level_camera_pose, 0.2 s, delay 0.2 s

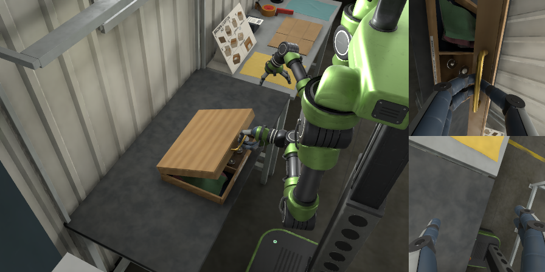R 367 1187 1518, 20 96 21, 98 -19 -5, 126, tips 0 -75 146, 12 74 146, -12 74 146. L 160 1157 1063, -66 68 33, -60 -74 30, 0, tips 0 9 145, 12 -5 145, -12 -5 146. Base. Camera 1357, 0 73 69, 100 0 0
R592797629520596521598481495126t500500500i500500500m500500500 L540789516434568533440426530000t500500500i500500500m500500500 B500500500

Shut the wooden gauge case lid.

L542791515434568532439427530000t500491496i500509496m500510495
